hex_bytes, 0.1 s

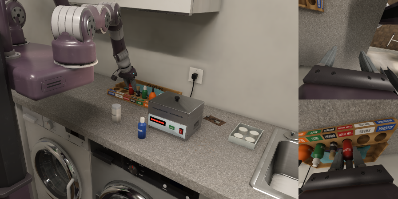R -78 494 1323, 24 90 38, -85 0 53, 30. L -414 324 1301, 0 100 0, -58 0 -81, 70. Base. Camera 579, 2 40 92, 100 -5 0

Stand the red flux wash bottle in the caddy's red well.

80A802816800800800B47800800800800800800400800800800
